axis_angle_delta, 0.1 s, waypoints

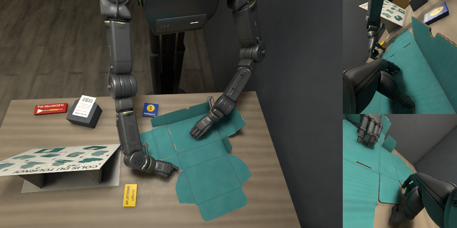R 582 -143 6, 11 24 -96, 40 88 27, 31, tips 13 9 91, 13 70 91, 5 36 63, -8 34 56, -18 33 50. L 423 53 14, 2 -2 -100, -39 92 -3, 79, tips 12 7 104, 18 -86 105, 4 -84 106, -10 -86 102, -24 -85 87. Base. Camera 675 -186 829, -41 13 -90, 23 97 4

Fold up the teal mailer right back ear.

right position: 0.0 -0.1 -0.3; rotation: -0.56 0.56 -0.61 0.5; thumb: 0.0 0.0 0.0; index: 0.0 0.0 0.0; middle: 0.0 0.0 0.0; ring: 0.0 0.0 0.0; little: 0.0 0.0 0.0
left position: -0.2 0.1 -1.3; rotation: 0.64 0.73 -0.24 2.0; gripper: 7.9; thumb: 0.2 -0.2 0.1; index: 0.0 0.0 0.0; middle: -0.2 -0.9 0.0; ring: 0.0 0.0 0.0
base: 0.1 0.0 0.0
